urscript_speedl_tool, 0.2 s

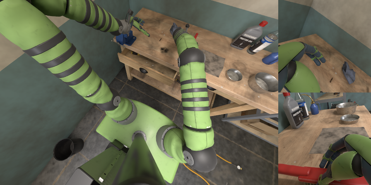R 459 628 694, 37 77 52, 83 -2 -55, 35, tips 14 20 147, 22 69 144, 6 70 144. L 42 434 635, 82 53 20, 27 -5 -96, 118, tips 15 27 141, 23 -110 144, 6 -110 144. Camera 688, 0 93 36, 100 0 0

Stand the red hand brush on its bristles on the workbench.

speedl(in_tool([0.000, -0.002, 0.004, 0.00, 0.00, 0.00]), a=5) # right
rq_move(210) # right
set_thumb([-0.011, -0.114, 0.010]) # right
set_index([0.005, 0.077, 0.029]) # right
set_middle([0.002, 0.050, 0.021]) # right
speedl(in_tool([0.000, 0.000, 0.000, 0.00, 0.00, 0.00]), a=5) # left
rq_move(0) # left
set_thumb([0.000, 0.000, 0.000]) # left
set_index([0.000, 0.000, 0.000]) # left
set_middle([0.000, 0.000, 0.000]) # left
